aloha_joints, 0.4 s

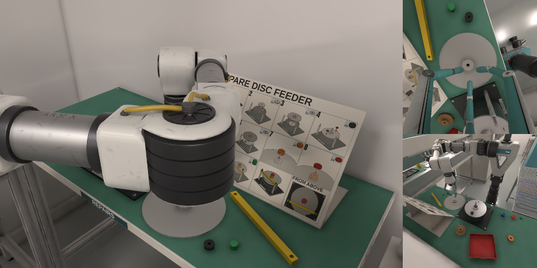R joints 101 72 -102 111 -89 86 94, 435 -311 97, 0 0 -100, -57 82 0, 37, tips 0 -25 200, 21 12 200, -21 12 200. Torso joints 368. Base. Camera -65 -774 627, 67 54 -51, 62 -78 0
[1.762, 1.251, -1.780, 1.942, -1.548, 1.498, 1.647, 0.21, 0.000, -0.025, 0.200, 0.021, 0.012, 0.200, -0.021, 0.012, 0.200, 0.368, 0.000, 0.000, 0.000]

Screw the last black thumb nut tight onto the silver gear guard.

[1.702, 1.503, -1.787, 1.952, -1.617, 1.462, 1.043, 0.21, 0.000, -0.025, 0.200, 0.021, 0.012, 0.200, -0.021, 0.012, 0.200, 0.368, 0.000, 0.000, 0.000]
